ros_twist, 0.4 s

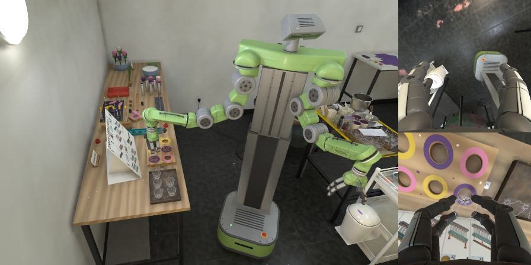R 270 -665 101, 0 0 -100, 70 71 0, 27, tips 18 -22 146, 18 21 146, -18 22 146, -18 -22 147. L 353 394 188, 0 0 -100, 0 -100 0, 126, tips 18 74 147, 18 -74 147, -18 -74 147, -18 74 147. Base. Camera 1355 -56 1122, -78 -23 -58, -31 95 4

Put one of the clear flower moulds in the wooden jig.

right_twist: {linear: {x: 0.001, y: 0.001, z: -0.033}, angular: {x: 0.00, y: 0.00, z: -0.02}}
right_gripper: {position: 0.023}
right_thumb: {thumb_x: 0.000, thumb_y: 0.000, thumb_z: 0.000}
right_index: {index_x: 0.000, index_y: 0.000, index_z: 0.000}
right_middle: {middle_x: 0.000, middle_y: 0.000, middle_z: 0.000}
right_ring: {ring_x: 0.000, ring_y: 0.000, ring_z: 0.000}
left_twist: {linear: {x: 0.000, y: 0.000, z: 0.000}, angular: {x: 0.00, y: 0.00, z: 0.00}}
left_gripper: {position: 0.126}
left_thumb: {thumb_x: 0.000, thumb_y: 0.000, thumb_z: 0.000}
left_index: {index_x: 0.000, index_y: 0.000, index_z: 0.000}
left_middle: {middle_x: 0.000, middle_y: 0.000, middle_z: 0.000}
left_ring: {ring_x: 0.000, ring_y: 0.000, ring_z: 0.000}
cmd_vel: {linear: {x: 0.000, y: 0.000}, angular: {z: 0.000}}
